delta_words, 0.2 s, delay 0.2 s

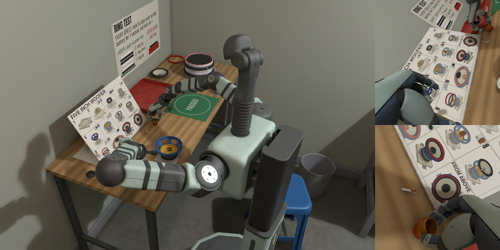R -177 1054 1425, -1 100 0, -100 0 5, 23, tips 13 21 104, 20 57 105, 5 58 105, -8 34 51. L -267 941 1033, -29 91 30, 40 40 -83, 45, tips 13 0 104, 13 -78 105, 5 -37 63, -8 -34 55. Base. Camera 1089, 0 61 79, 100 -1 0

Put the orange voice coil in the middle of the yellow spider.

R up 6 close 15t500508498i500495499m500494498r500500497 L close 1t500500501i500500500m500500500r500500500 B500500500
